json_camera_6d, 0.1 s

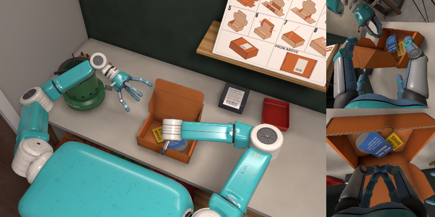R 42 88 1125, 6 9 99, -36 -93 10, 5, tips 0 -10 122, 7 0 122, 0 8 122, -8 0 122. L -101 -49 1144, 75 66 6, -64 74 -18, 125, tips 0 70 123, 69 0 124, 0 -69 124, -69 0 124. Base. Camera 1945, 1 -60 -80
{"right": {"position": [0.042, 0.088, 1.125], "rotation": [-0.932, 0.362, 0.021, -0.358, -0.928, 0.099], "gripper": 0.005, "thumb": [0.000, -0.010, 0.122], "index": [0.007, 0.000, 0.122], "middle": [0.000, 0.008, 0.122], "ring": [-0.008, 0.000, 0.122]}, "left": {"position": [-0.101, -0.049, 1.144], "rotation": [0.166, -0.101, -0.981, -0.641, 0.745, -0.185], "gripper": 0.125, "thumb": [0.000, 0.070, 0.123], "index": [0.069, 0.000, 0.124], "middle": [0.000, -0.069, 0.124], "ring": [-0.069, 0.000, 0.124]}, "base": [0.000, 0.000, 0.000]}

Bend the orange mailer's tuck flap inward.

{"right": {"position": [0.041, 0.080, 1.115], "rotation": [-0.930, 0.366, 0.041, -0.363, -0.929, 0.070], "gripper": 0.000, "thumb": [0.000, -0.005, 0.120], "index": [-0.002, 0.000, 0.117], "middle": [0.000, -0.002, 0.117], "ring": [0.001, 0.000, 0.117]}, "left": {"position": [-0.103, -0.057, 1.139], "rotation": [0.175, -0.163, -0.971, -0.636, 0.734, -0.238], "gripper": 0.126, "thumb": [0.000, 0.072, 0.123], "index": [0.072, 0.000, 0.123], "middle": [0.000, -0.072, 0.123], "ring": [-0.073, 0.000, 0.123]}, "base": [0.000, 0.000, 0.000]}
